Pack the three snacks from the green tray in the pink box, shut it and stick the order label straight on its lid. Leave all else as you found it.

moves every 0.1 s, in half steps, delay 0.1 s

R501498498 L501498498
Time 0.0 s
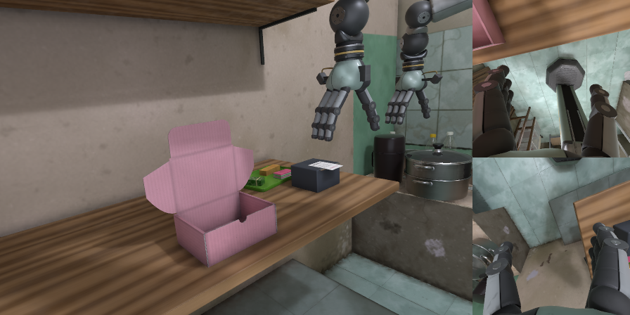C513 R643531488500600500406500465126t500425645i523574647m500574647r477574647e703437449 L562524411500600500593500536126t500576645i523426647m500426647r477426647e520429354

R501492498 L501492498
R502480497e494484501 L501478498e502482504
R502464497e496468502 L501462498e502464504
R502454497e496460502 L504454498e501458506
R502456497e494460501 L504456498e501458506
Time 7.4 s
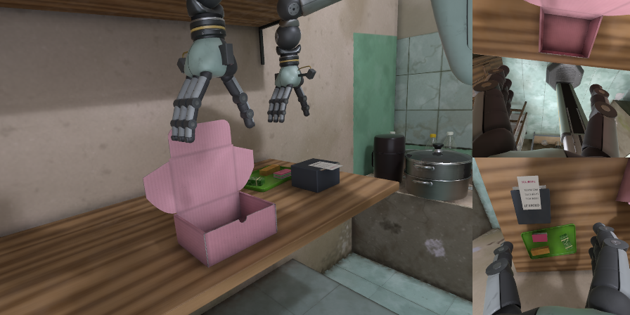C513 R543519479500600500422501437126t500425645i523574647m500574647r477574647e612425461 L491512380500600500577500564126t500576645i523426647m500426647r477426647e469417312

R519500508527500521500
R525502513535500530500
R530504513542500534500
R530504513544500535500e580514512
R527504514544500535500e567520508
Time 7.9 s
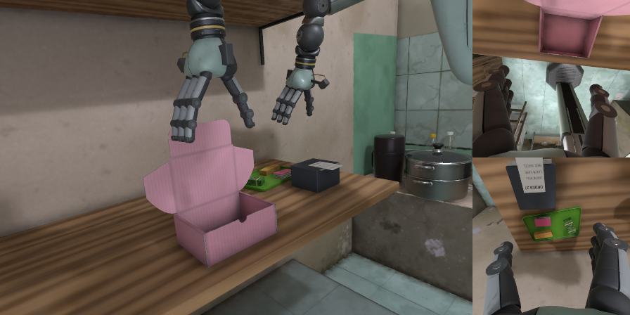C513 R548520482480594528422502437126t500425645i523574647m500574647r477574647e631426465 L491512380500600501577499564126t500576645i523426647m500426647r477426647e469417312

R524506514545500537500e570544512
R524506514545500534500e568566514
R524504514540500530500e568576511
R516502511528500522500e558564504
R514498508519502515500e543548501
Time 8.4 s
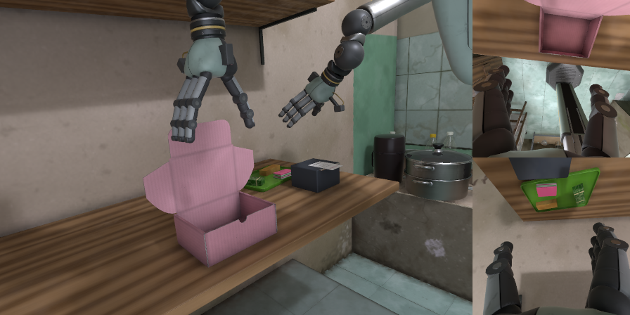C513 R553521487454566560422503438126t500425645i523574647m500574647r477574647e651439468 L491512380500600500577499564126t500576645i523426647m500426647r477426647e469417312

R508496503
R501498498503500502500
hold
hold
hold
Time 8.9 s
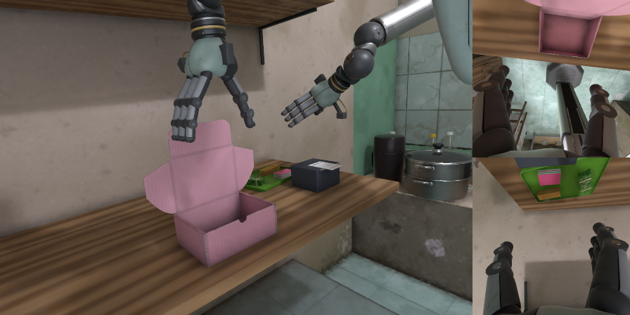C513 R555521488451557566421503438126t500425645i523574647m500574647r477574647e657445468 L491512380500600500577500564126t500576645i523426647m500426647r477426647e469417312

hold
R502496497
hold
R502498497
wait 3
B502504504
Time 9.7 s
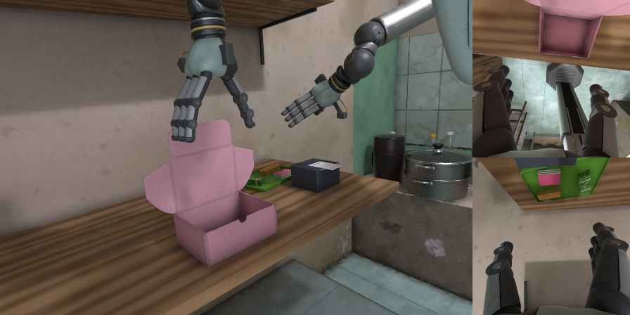C513 R555521488451557565421503438126t500425645i523574647m500574647r477574647e657445468 L491512380500600500577500564126t500576645i523426647m500426647r477426647e469417312

B508514514
B516527528
B523538538
B526543544
B524542542
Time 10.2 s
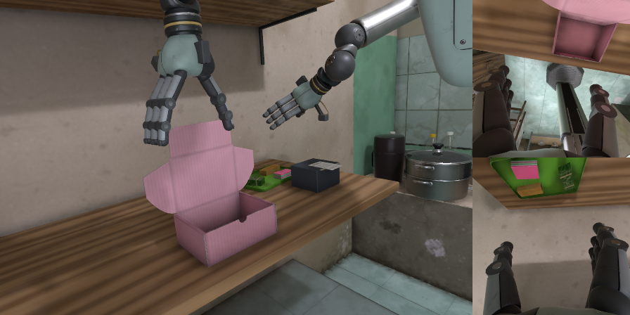C513 R534521483445557561426502433126t500425645i523574647m500574647r477574647e634445469 L477511370499600500572500569126t500576645i523426647m500426647r477426647e459417300

B518532532
B511519519
hold
hold
hold
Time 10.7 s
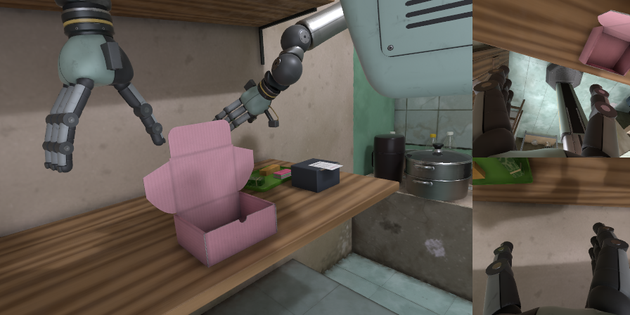C513 R500521470440557556433503426126t500425645i523574647m500574647r477574647e605445469 L455512352501600501565499576126t500576645i523426647m500426647r477426647e446417283

hold
hold
hold
hold
R507496497
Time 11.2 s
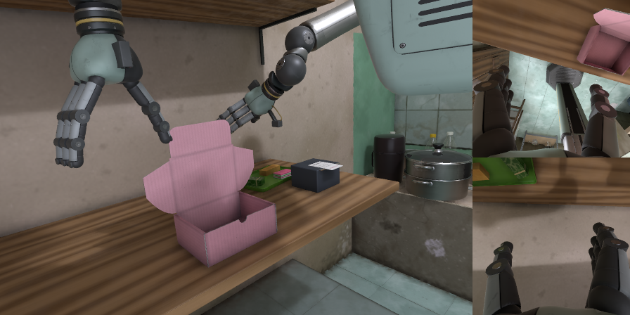C513 R501521472440557556433503426126t500425645i523574647m500574647r477574647e605445469 L456512354500600500565499576126t500576645i523426647m500426647r477426647e447417283

hold
hold
R503504507497506500500t500503500i500497500m500497500r500497500 Lt500497500i500503500m500503500r500503500
R507510515491512499500t500506500i500494500m500494500r500494500 Lt500493500i500507500m500507500r500507500
R513520526483522500500t500509500i500491500m500491500r500491500 Lt500490500i500509500m500509500r500509500
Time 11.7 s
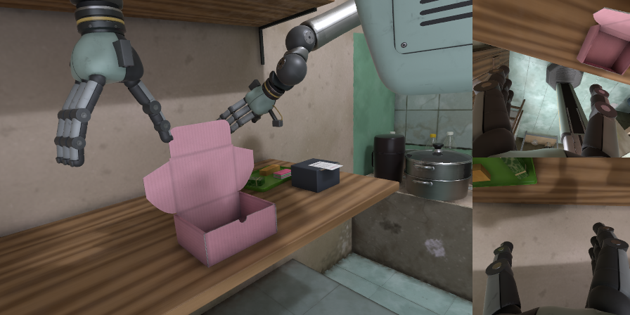C513 R502521472441558557432502427126t500425645i523573647m500573647r477573647e605445469 L457512354500600500565500576126t500575645i523427647m500427647r477427647e447417283

R522528542477534501500t500510500i500490500m500490500r500490500 Lt500490500i500510500m500510500r500510500
R526536553471542499500t500510500i500490500m500490500r500490500 Lt500491500i500510500m500510500r500510500
R529540560467546499500t500508500i500489500m500489500r500489500e476502500 Lt500492500i500511500m500511500r500511500
R531542563466548500500t500506499i500489499m500489499r500489499e480502501 Lt500494500i500511500m500511500r500511500
R530540565466548500500t500506499i500489499m500489499r500489499 Lt500494500i500511500m500511500r500511500
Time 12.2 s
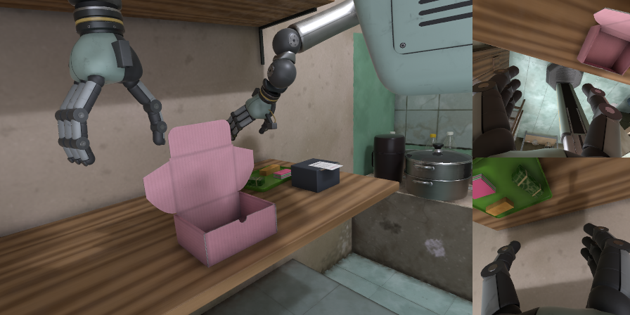C513 R508531485460571557412487454101t500439646i523558647m500558647r477558647e600446469 L457512354500600500565500576101t500561646i523442647m500442647r477442647e447417283

R530540562466548500500t500506500i500490500m500490500r500490500 Lt500494500i500511500m500511500r500511500
R531542563467548499500t500508499i500489500m500489500r500489500 Lt500492499i500511500m500511500r500511500
R530542565467548499500t500509499i500489500m500489500r500489500 Lt500491499i500511500m500511500r500511500
R528540564467546501500t500510500i500488500m500488500r500488500 Lt500491500i500512500m500512500r500512500
R530542565467546501500t500510500i500495500m500495500r500495500 Lt500490500i500512500m500512500r500512500
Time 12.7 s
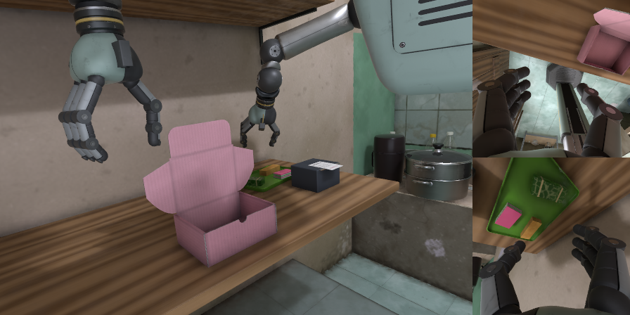C513 R516543502483588544402480503075t500448645i523541646m500541646r477541646e596450469 L457512354500600500565500576075t500552645i523459647m500459647r477459647e447417283

R530540565467546501500t500510500i500495500m500495500r500495500 Lt500490500i500512500m500512500r500512500
R531540563467548499500t500510500i500496500m500496500r500496500e439524494 Lt500490500i500511500m500511500r500511500
R531540563468546500500t500510500e422522489 Lt500490500i500506500m500506500r500506500
R525532554474538502500t500503500e418528484 Lt500489500i500504500m500504500r500504500
R523526543478530499500i500499500m500499500r500499500e412538475 Lt500489500e497498505
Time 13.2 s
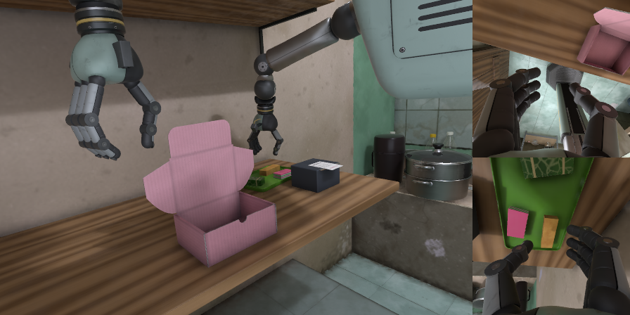C513 R525555520497598518415489551053t500462645i523533647m500533647r477533647e584457468 L457512354500600500565500576046t500539645i523475647m500475647r477475647e447417283

R520522531484524499500t500502500e411542470 Lt500491500
R509508521493514500500t500505500i500498500m500498500r500498500e435538471 Lt500492498i500505499m500505499r500505499
R503496510499506502500t500515497i500493499m500493499r500493499e461524482 Lt500498500i500501500m500501500r500501500
Rt500501500i500499500m500499500r500499500e481514492 Lt500497500
R505498496500502500500t500499500i500501500m500501500r500501500 Lt500498500i500498500m500498500r500498500
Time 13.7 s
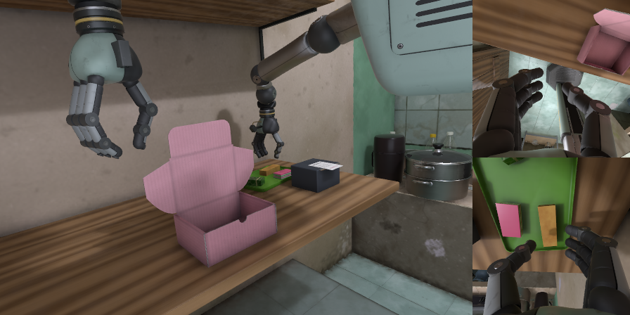C513 R528560528499600505426496567045t500468645i523530646m500530646r477530646e567465463 L457512354500600500565500576031t500527645i523479647m500479647r477479647e447417283

Rt500496501
Ri500502500m500502500r500502500
Lt500499500
hold
R503496492 L502498497
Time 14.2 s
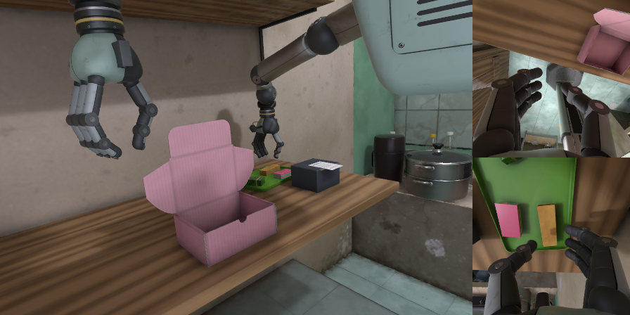C513 R528560528499600505426496567046t500467645i523531646m500531646r477531646e566466462 L457512354500600500565500576031t500525645i523477647m500477647r477477647e447417283

R504496491 L503498495
hold
hold
L500498497
hold
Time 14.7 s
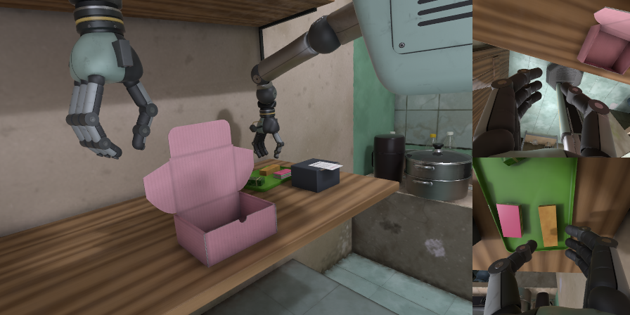C513 R529560527499600505426496567046t500467645i523531646m500531646r477531646e567465463 L457512353500600500565500576030t500525645i523477647m500477647r477477647e447417283

R502504494
R501528491
R502548490
R501550491
R502542494
